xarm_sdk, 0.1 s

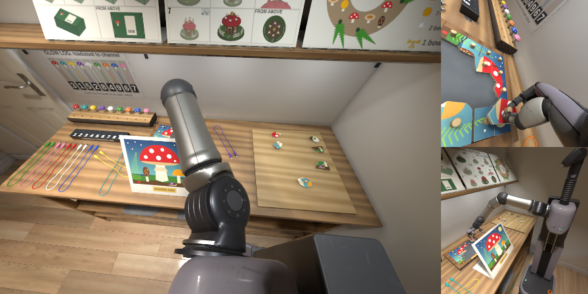R 305 -672 71, 0 0 -100, 63 -77 0, 2, tips 13 29 104, 13 49 105, 6 37 55, -9 35 49. Base. Head -85 52. Camera 57 -78 682, 5 -61 -79, -100 -9 0
arm.set_servo_cartesian([305.5, -672.0, 70.9, -179.9, 0.2, 39.4])
arm.set_gripper_position(17)
arm.move_thumb(12.8, 28.9, 104.2)
arm.move_index(13.2, 48.9, 105.5)
arm.move_middle(5.5, 37.2, 54.7)
arm.move_ring(-8.9, 35.2, 48.7)
base.move(0.0, 0.0, 0.0)
head.move(-85.0, 52.1)

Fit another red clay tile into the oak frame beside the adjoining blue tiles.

arm.set_servo_cartesian([343.8, -654.2, 55.2, -180.1, -0.2, 49.2])
arm.set_gripper_position(0)
arm.move_thumb(13.5, 35.3, 102.5)
arm.move_index(14.4, 41.7, 103.2)
arm.move_middle(5.5, 37.0, 54.8)
arm.move_ring(-8.9, 35.3, 48.7)
base.move(0.1, 0.0, 0.0)
